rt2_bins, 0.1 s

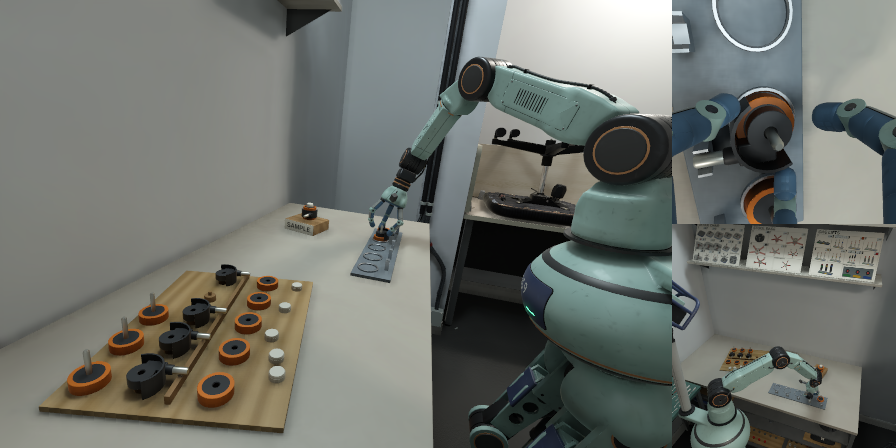R 456 -414 59, 30 18 -94, 84 -52 17, 60, tips 0 -42 147, 26 15 145, -36 22 147. Base. Camera 340 711 391, 23 -93 -29, -96 -26 9

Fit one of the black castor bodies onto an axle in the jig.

0 128 128 134 128 128 128 112 128 130 129 129 129 129 130 127 129 128 128 128
